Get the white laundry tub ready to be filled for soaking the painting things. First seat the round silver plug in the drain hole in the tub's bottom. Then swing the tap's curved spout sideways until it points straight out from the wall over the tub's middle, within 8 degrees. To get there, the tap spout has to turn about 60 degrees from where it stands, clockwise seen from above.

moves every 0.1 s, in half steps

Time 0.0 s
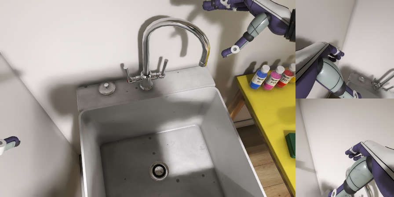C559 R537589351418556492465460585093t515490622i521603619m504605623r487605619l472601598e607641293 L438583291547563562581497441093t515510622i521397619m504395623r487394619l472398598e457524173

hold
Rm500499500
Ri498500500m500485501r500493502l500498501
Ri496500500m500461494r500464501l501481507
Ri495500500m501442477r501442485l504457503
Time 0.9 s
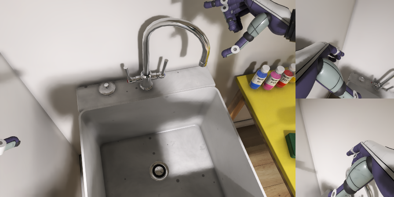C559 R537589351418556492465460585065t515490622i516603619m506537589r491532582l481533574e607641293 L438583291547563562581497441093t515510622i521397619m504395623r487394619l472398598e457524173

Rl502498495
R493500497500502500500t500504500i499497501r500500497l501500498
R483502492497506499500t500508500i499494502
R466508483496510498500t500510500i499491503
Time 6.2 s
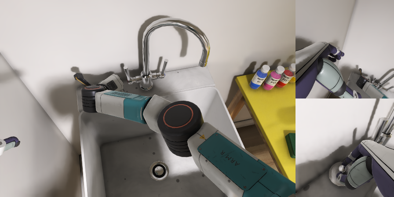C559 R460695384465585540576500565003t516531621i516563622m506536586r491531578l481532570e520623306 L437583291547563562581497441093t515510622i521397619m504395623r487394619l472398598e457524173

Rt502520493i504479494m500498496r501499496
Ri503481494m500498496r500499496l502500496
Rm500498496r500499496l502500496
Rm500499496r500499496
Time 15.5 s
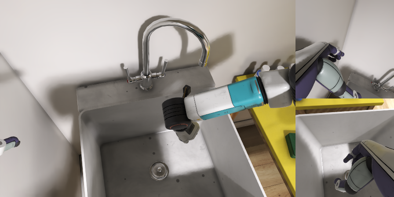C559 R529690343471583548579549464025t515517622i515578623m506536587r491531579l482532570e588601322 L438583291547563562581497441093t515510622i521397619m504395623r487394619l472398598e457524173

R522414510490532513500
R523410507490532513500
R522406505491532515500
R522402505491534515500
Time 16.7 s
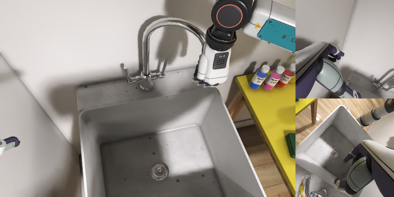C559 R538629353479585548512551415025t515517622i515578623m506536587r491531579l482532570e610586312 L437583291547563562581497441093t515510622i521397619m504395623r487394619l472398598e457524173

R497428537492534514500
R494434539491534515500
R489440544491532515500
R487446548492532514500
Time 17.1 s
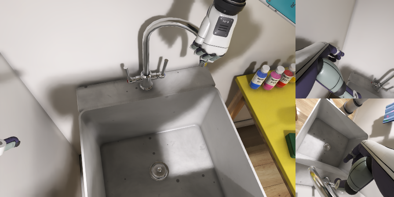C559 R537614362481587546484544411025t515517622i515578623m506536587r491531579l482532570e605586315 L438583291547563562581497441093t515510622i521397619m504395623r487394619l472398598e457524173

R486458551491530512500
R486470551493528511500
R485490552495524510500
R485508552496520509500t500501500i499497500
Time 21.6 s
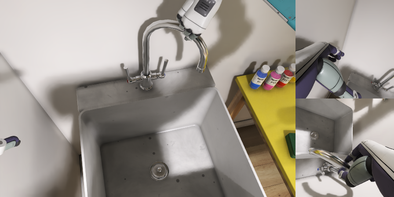C559 R529616376490588546446534423000t516539621i516568622m507533570r492529564l483531557e597587319 L438583291547563561581497441093t515510622i521397619m504395623r487394619l472398598e457524173

R478496460501536502500
R473494460500536500500
R471494461498536501500
R469496465498538501500
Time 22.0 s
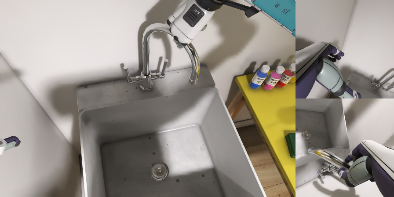C559 R524616368503588548427535441000t516539621i516568622m507533570r492529564l483531557e601587318 L438583291547563561581497441093t515510622i521397619m504395623r487394619l472398598e457524173

R467494466500538500500
R464494468500536500500
R462496472498536501500
R461494475498538501500
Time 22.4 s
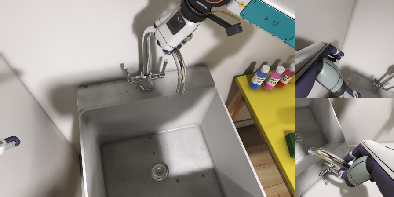C559 R517616361516588545413535464000t516539621i516567622m507533570r492529564l483531557e598587319 L438583291547563562581497441093t515510622i521397619m504395623r487394619l472398598e457524173

R461494479501536502500
R463496483501530502500
R471494487500526500500
R480494491500518500500
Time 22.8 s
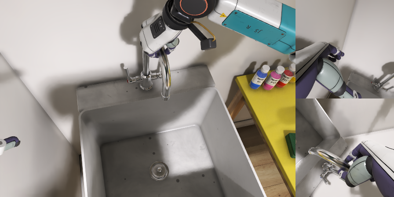C559 R510616358527588540407535486000t516539621i516568622m507533570r492529564l483531557e592588321 L438583291547563562581497441093t515510622i521397619m504395623r487394619l472398598e457524173

R486496492500512500500
hold
R498494497
hold
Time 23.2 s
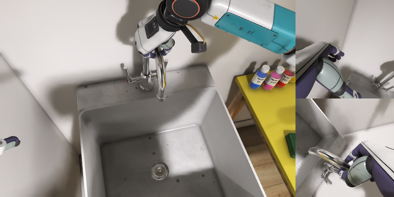C559 R508616357529588538407535491000t516539621i516568622m507533570r492529564l483531557e590588322 L438583291547563562581497441093t515510622i521397619m504395623r487394619l472398598e457524173

hold
Rt500509497i501492499r500500499
Rt499500500i500499500r500500499l499500500
R498492497t500499500i500501500r499500500l499500500
Rr499500500l501500500
R500496496t500500499r500500501l501500500
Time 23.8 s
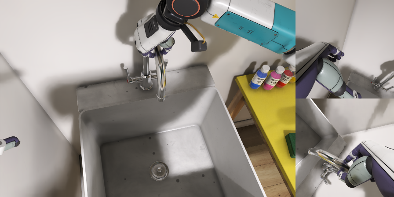C559 R508615357529588538407535491001t516536621i516570623m507533571r492529564l482531556e590588322 L437583291547563562581497441093t515510622i521397619m504395623r487394619l472398598e457524173

R500496496t500500499i500500499r501500500
R499490494t500496499i500504500m500500501r500500501l500500501
R496482493t500486500i500511500m500502505r500500505l500499505
R492470486t500481500i500514500m500501510r499501510l500500509
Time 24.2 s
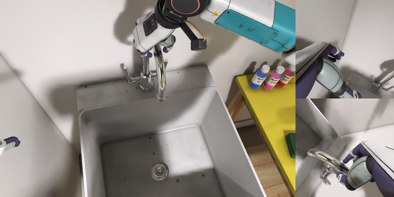C559 R507612355529588538407535491013t516528621i516578623m507534573r492529567l482530559e589587322 L438583291547563562581497441093t515510622i521397619m504395623r487394619l472398598e457524173

R488456481t499486501i499509500m500502509l500500506
R484442474i499502500m499502508r499501506l500500505
R484434470m499502507r500502504l500502507e466478507
R484436470i500497500r500501503
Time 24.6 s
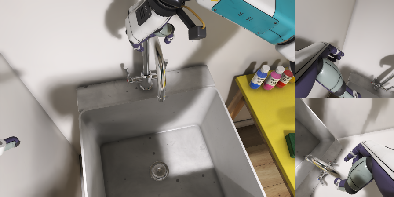C559 R503599350529588538407535491027t515517622i515583623m506536584r492531576l482531568e583584324 L437583291547563562581497441093t515510622i521397619m504395623r487394619l472398598e457524173

R487444475i500497500r500501502l500501502
R491460482i500497500m500501502l500501502
R495474489i500497500
R499486494i500497500
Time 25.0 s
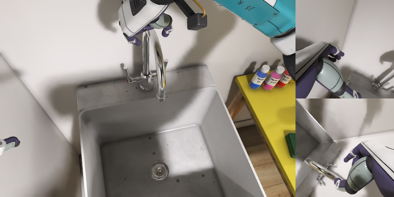C559 R501592346529588538407535491026t515517622i515580623m506536587r492531578l482532570e578581325 L437583291547563562581497441093t515510622i521397619m504395623r487394619l472398598e457524173

hold
hold
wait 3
R500502500
hold
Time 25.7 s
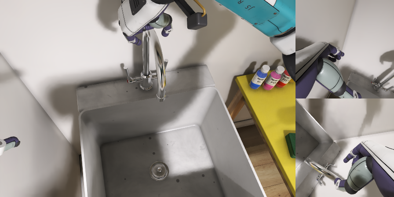C559 R501592346529588538407535491025t515517622i515578623m506536587r492531578l482532570e578581325 L438583291547563562581497441093t515510622i521397619m504395623r487394619l472398598e457524173

hold
hold
hold
hold
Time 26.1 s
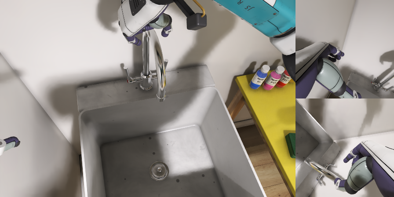C559 R501592346529588538407535491025t515517622i515578623m506536587r492531578l482532570e578581325 L438583291547563562581497441093t515510622i521397619m504395623r487394619l472398598e457524173

hold
hold
hold
hold
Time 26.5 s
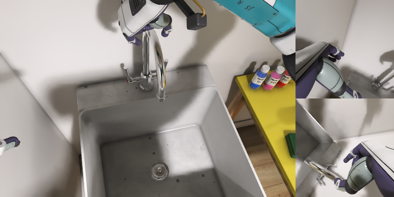C559 R501592346529588538407535491025t515517622i515578623m506536587r492531578l482532570e578581325 L437583291547563562581497441093t515510622i521397619m504395623r487394619l472398598e457524173

done
